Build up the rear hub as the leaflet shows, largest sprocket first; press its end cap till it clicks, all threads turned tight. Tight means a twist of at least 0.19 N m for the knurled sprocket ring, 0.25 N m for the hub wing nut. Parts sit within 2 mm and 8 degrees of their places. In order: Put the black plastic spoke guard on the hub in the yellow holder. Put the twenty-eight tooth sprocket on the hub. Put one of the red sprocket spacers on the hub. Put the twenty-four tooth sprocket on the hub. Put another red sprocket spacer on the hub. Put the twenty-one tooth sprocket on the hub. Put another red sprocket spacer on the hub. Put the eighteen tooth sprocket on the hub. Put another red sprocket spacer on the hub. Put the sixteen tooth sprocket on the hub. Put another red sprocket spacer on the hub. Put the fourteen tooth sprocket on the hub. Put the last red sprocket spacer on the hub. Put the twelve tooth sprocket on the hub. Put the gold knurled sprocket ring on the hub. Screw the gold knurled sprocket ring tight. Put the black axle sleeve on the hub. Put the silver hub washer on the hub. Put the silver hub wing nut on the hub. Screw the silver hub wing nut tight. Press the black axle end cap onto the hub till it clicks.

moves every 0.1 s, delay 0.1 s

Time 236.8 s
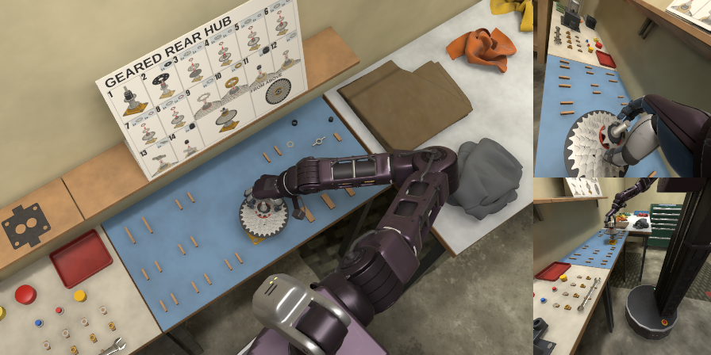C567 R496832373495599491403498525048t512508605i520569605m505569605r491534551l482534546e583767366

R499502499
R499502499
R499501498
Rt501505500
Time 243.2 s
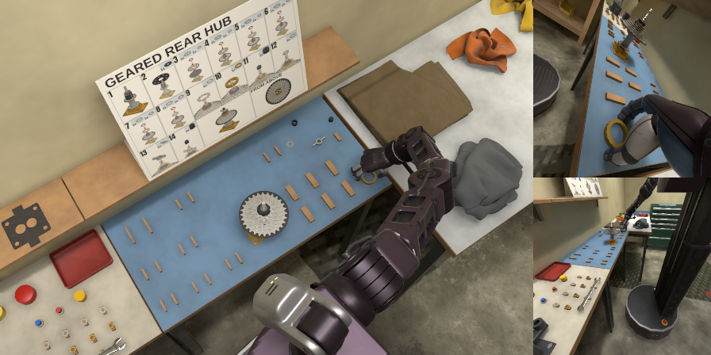C567 R569864407500600500400500497044t512511605i520567605m505567605r492534556l482533550e583779360

Rt501512498i500495499m500494499l501500498
Rt501512498i499493499r500500497
Rt500511498i499492499m500493499l501500498
Rt500511498r500500498l500500498
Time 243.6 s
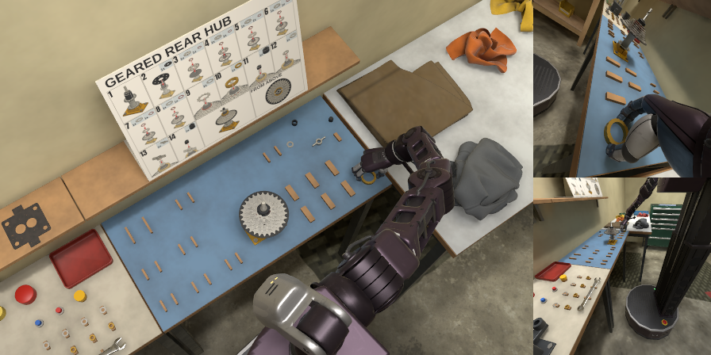C567 R569864407500600500400500497037t513515604i520565605m505565605r492534553l483533548e583779360

Rr500500498l500500498
Rt501512498r500500498l500500498
hold
Rr500500498l500501498
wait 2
Rr500501498l500501499
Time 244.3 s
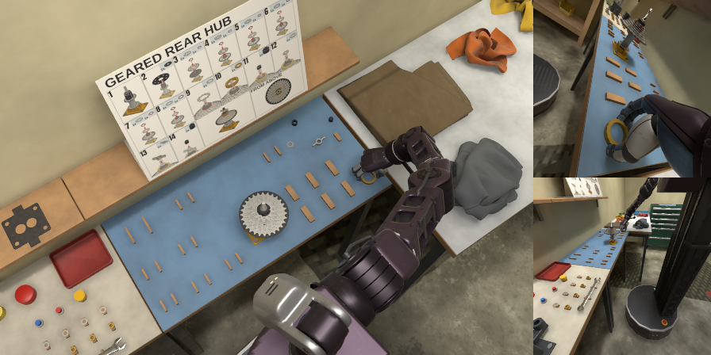C567 R568864407500600500400500497037t513515604i520564605m505564605r492534549l482534544e583779360

hold
R499498499
hold
hold
R499493498500499500500
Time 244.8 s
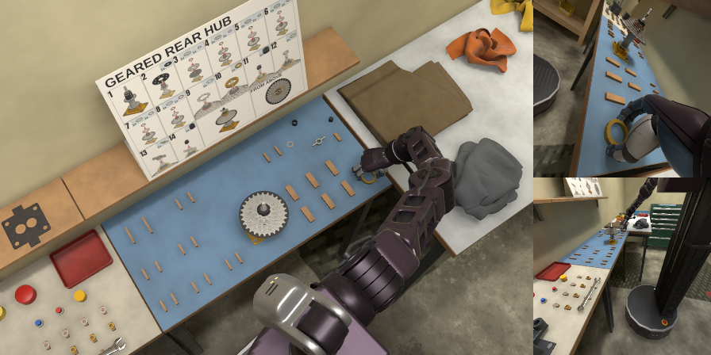C567 R568864407500600500400500497037t513515604i520564605m505564605r492535548l482535544e583778360

R497485497500498500500r500501499l500500499
R488475493500496500500e520478496
R478469489500493500500
R469464485500492500500
